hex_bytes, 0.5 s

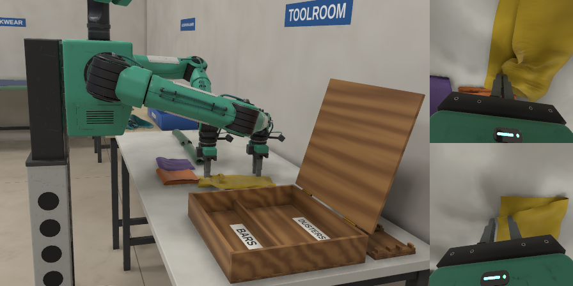R 188 508 1577, 0 100 0, 24 0 -97, 28. L -11 513 1529, 0 100 -1, 23 -1 -97, 3. Base. Camera 1378, 1 24 97, 100 -4 0

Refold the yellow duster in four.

80480784C800800800BDE800800800800800800FFF800800800
